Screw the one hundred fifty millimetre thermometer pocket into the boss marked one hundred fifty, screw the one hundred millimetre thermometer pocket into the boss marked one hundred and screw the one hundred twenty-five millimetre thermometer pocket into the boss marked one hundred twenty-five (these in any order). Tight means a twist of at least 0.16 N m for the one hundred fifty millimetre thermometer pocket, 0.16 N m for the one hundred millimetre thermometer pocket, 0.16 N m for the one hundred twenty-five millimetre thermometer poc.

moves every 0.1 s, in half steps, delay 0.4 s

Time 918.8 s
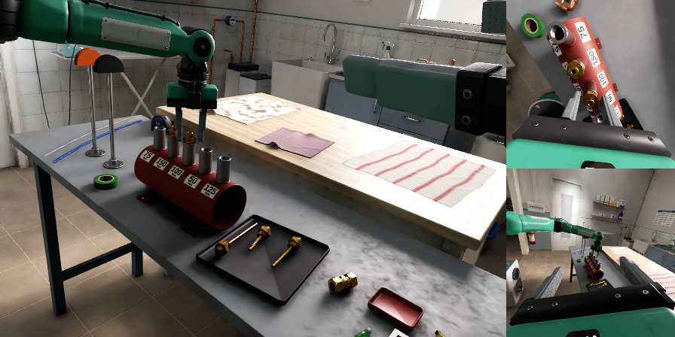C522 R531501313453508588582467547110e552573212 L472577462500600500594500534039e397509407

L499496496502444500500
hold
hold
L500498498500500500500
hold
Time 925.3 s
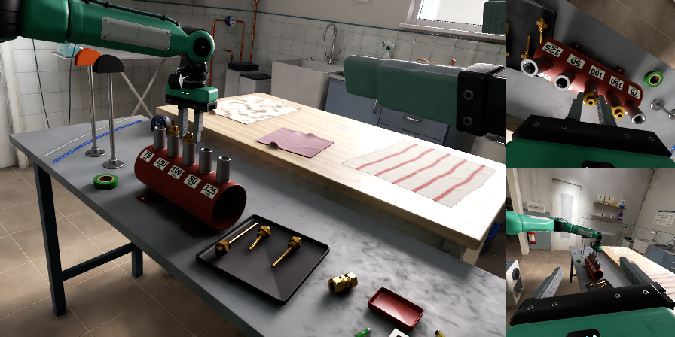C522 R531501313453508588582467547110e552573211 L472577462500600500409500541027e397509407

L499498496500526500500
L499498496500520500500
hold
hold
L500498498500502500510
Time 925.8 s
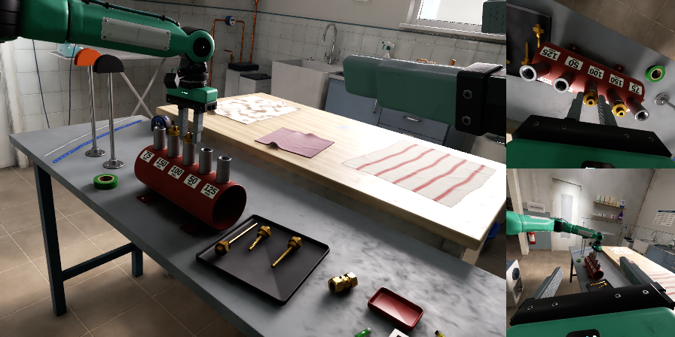C522 R531501313453508588582467547110e552573211 L472577462500600500414500551028e397509407

hold
hold
hold
L499492496
L499476494
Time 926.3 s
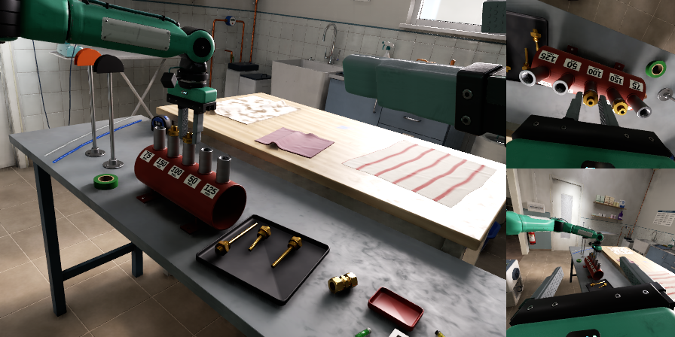C522 R531501313453508588582467547110e552573211 L472577462500600499417500556039e397509407

L499460492502496500500
L499448480504484499500
L498446464506468497500
L497458444510450496500
L497472428511436494500e452488493
L496480420513428494500e456488493
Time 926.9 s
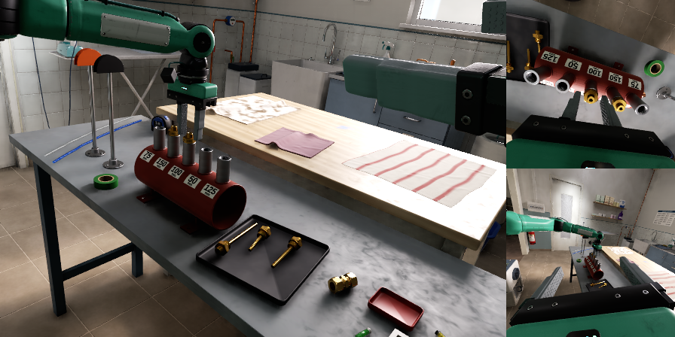C522 R531501313452508588582467547110e552573211 L472573462500600500417500555039e396508407

L495484418513426494500e465490493
L497486417511426494500
L500488421511426492500
L503494427509424493500
L503502431509424491500
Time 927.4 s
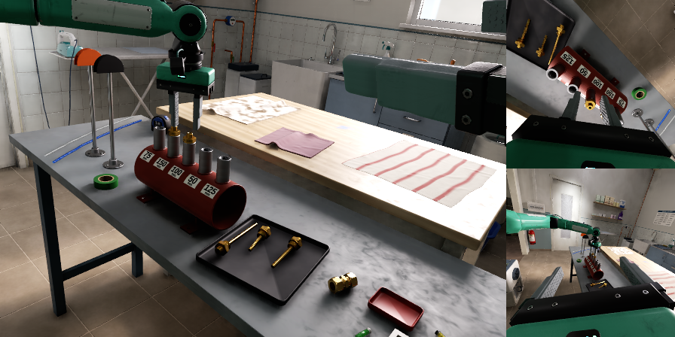C522 R531501313452508588582467547110e552573211 L471564447502600509401501512039e384504406

L508508436506426487500
L511516440504428485500
L516524447503428481500
L519530455505430479500e515506504
L522538462504430475500
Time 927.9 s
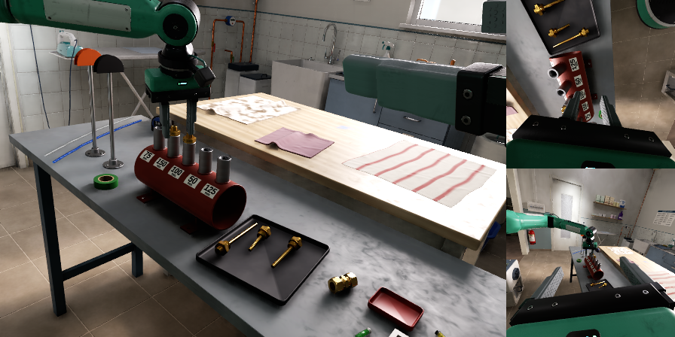C522 R531501313452508588582467547110e552573212 L471562428500598520416510447039e379504405

L527544467504430471500
L530554473501432469500
L535558478501434467500
L538566486502434463500
L541572490504434461500
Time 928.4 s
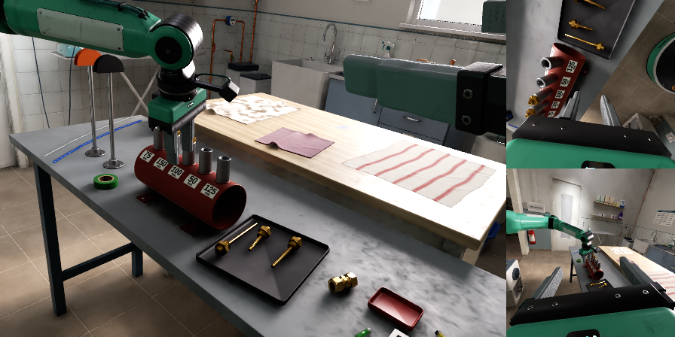C522 R531501313452508588582467547110e552573212 L475569415503597524467524409039e381507405

L542574494502436461500
L540574496502436461500
L540572496502438461500e534548497
L538568496504440461500
L530554497503450469500
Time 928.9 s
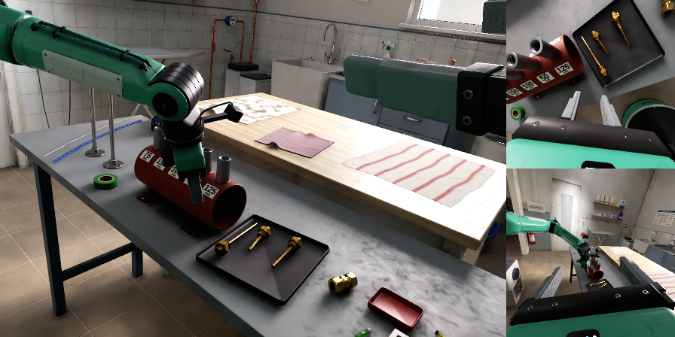C522 R531501313453508588582467547110e552573211 L485586410516594531533524409039e385516405

L520540497503464477500
L512522498502478486500
L506510499501490492500
hold
hold
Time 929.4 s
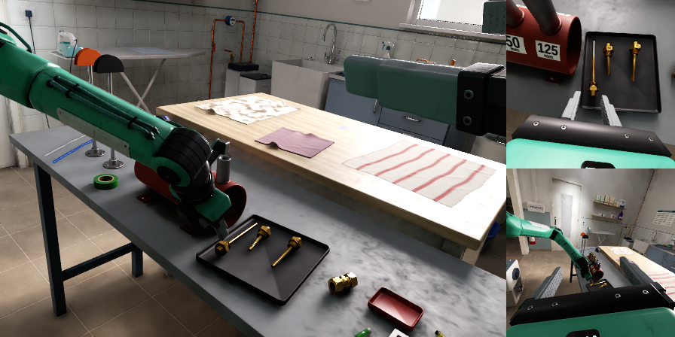C522 R531501313453508588582467547110e552573211 L495605409526587543580505440039e394529404

hold
hold
hold
L498498498
L498498500
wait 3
L502506502
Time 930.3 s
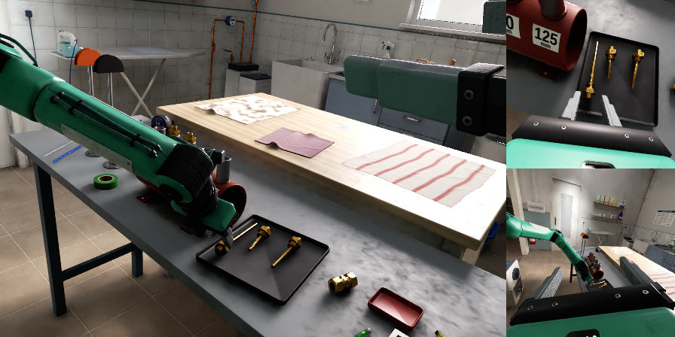C522 R531501313453508588582467547110e552573211 L497608410528584546586500449039e395532403

L505516505500498502500
L508528511
L512536514502498500500
L512534514
L508526513
L504514510500500500500
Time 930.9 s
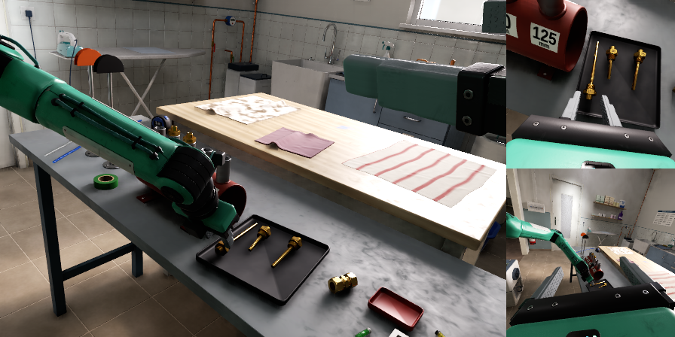C522 R531501313453508588582467547110e552573211 L497610411527585546586500449039e396533403

L503508504
hold
hold
hold
L498498500500500500461
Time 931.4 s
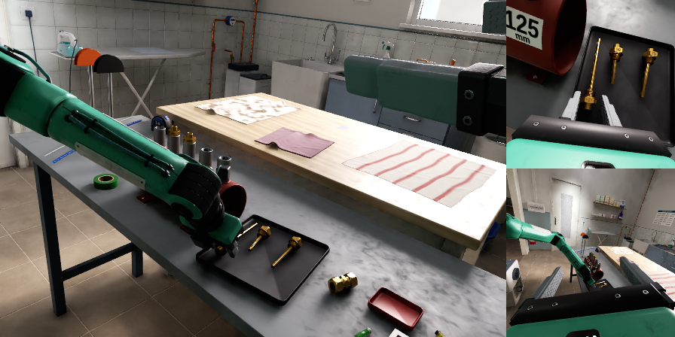C522 R531501313453508588582467547110e552573211 L500618414526584547587500450039e400537402

Le507494503
L500498498
hold
hold
hold
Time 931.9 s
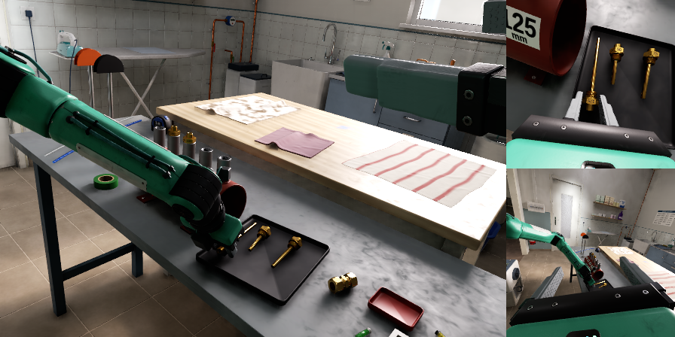C522 R531501313453508588582467547110e552573211 L500619415526584547587500450031e400537402

L497476494
L497452492500502502500
L494416489505508505500
L492392485508514511500
L489380483511524521500e494442515
L489378483514534528500
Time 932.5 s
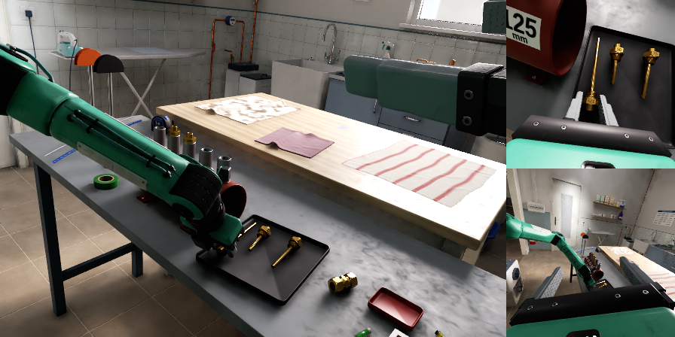C522 R531501313453508588582467547110e552573212 L500617414526585546587500450030e400536402

L490378485519544533500
L488380486522550539500
L488380488525552541500e505442509
L488384488525554541500e505440507
L491388491523554543500
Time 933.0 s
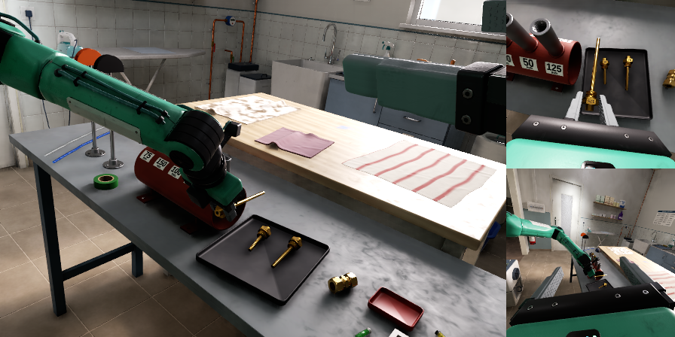C522 R531501313452508588582467547110e552573211 L498591411524584549576516436030e396523405

L491398495523552545500
L492406503523552545500
L493416509523552543500
L495426517521552545500
L495436521521550545500
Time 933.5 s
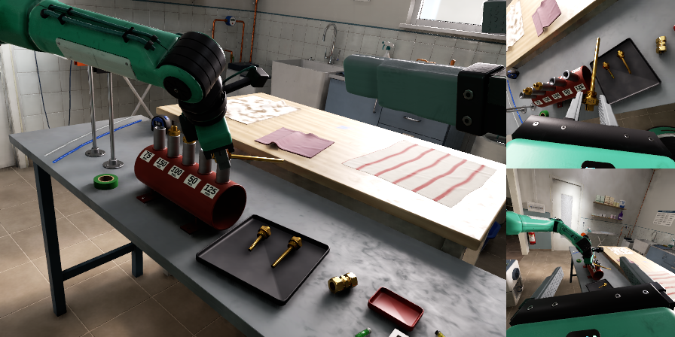C522 R531501313452508588582467547110e552573211 L495561409520580557528551419030e396509407

L496448527522548547500e500464500
L497456533522548547500e502466498
L500466540522548549500
L499476545522546549500
L500482553522546551500
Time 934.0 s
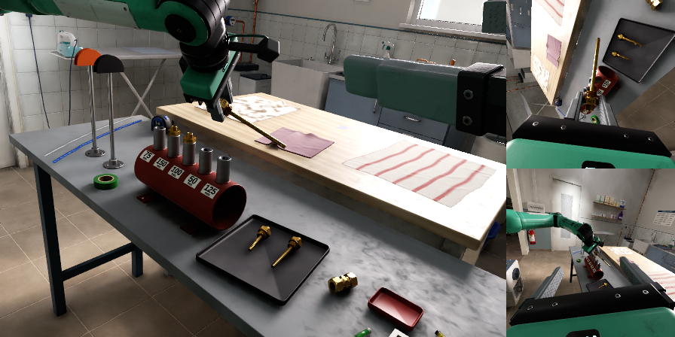C522 R531501313452508588582467547110e552573211 L493541412517575564467566432030e396499408

L501490557520546552500
L503496558520546552500
L503500558520544550500
L504506554520542548500
L503512548519536542500e502492500
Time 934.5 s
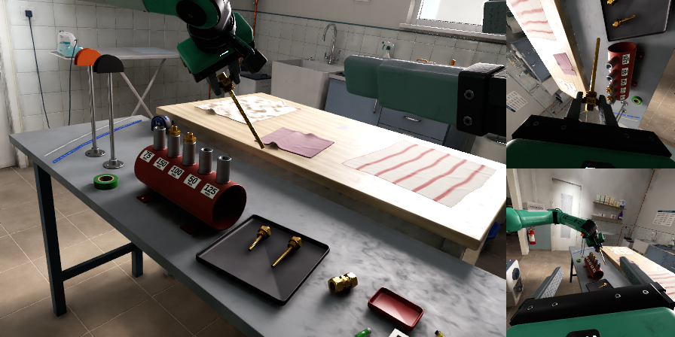C522 R531501313453508588582467547110e552573211 L493534424514568572418549470030e395493407

L501516534513528530500
L501516522509518521500
L499514508506510511500
L500508500
hold
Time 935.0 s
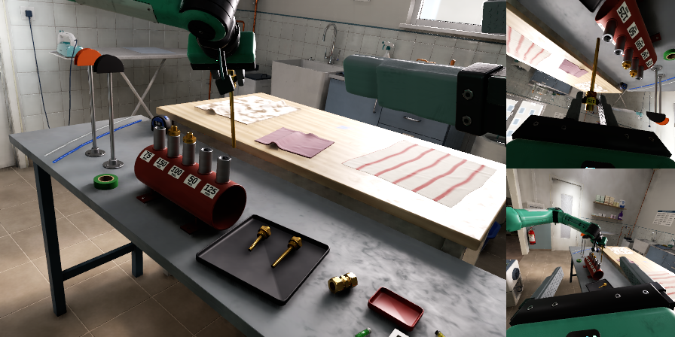C522 R531501313453508588582467547110e552573211 L495535440515561578401510511030e394491407

hold
hold
hold
L498500498
L498506498
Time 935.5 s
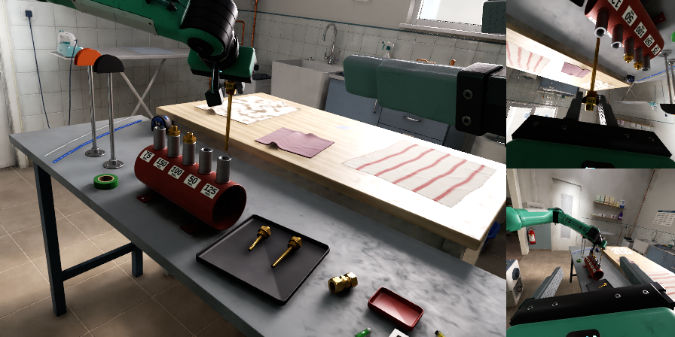C522 R531501313453508588582467547110e552573211 L495539443516559579402499521030e394491407

L496514499498500500500
L496524499
L496544499
L497560496
L499572496
L500576498e519520503
L500566498
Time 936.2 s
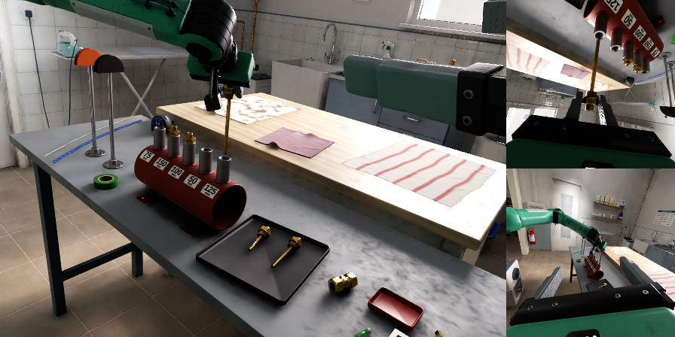C522 R531501313453508588582467547110e552573211 L495542443516560579402500520030e394492407

L499546496
L499524496
L497510496
hold
hold
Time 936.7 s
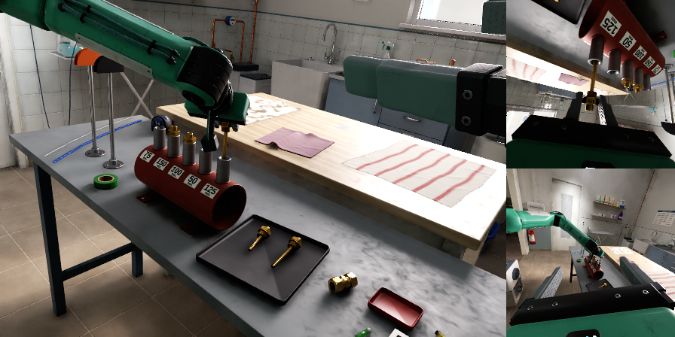C522 R531501313453508588582467547110e552573211 L494561443516560579402500520030e397498408

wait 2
L500508498502500500500
L500520498
L499536496
L501544496
L502536498502500500500
